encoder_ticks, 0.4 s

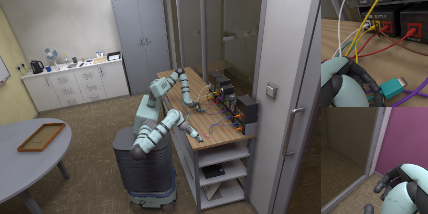R joints 151 122 -96 131 -140 112 -110, 472 -403 242, 46 24 -85, 47 -88 0, 13, tips 14 21 90, 14 57 91, 5 37 62. L joints 143 69 -140 139 -155 98 -17, 505 291 13, 52 -6 -85, -13 -99 0, 0, tips 15 -28 91, 16 -42 93, 6 -37 54. Torso joints 97. Base. Camera 451 -1340 1013, -17 86 -49, 98 11 -13
3763,3435,958,3540,455,3321,800,13,14,21,90,14,57,91,5,37,62,3673,2837,456,3626,290,3161,1857,0,15,-28,91,16,-42,93,6,-37,54,97,0,0,2048

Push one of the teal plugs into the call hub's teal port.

3762,3435,957,3540,455,3321,801,13,14,22,90,14,58,91,5,37,62,3703,2818,501,3570,421,3228,1844,0,18,-53,74,22,-20,70,6,-38,53,97,0,0,2048
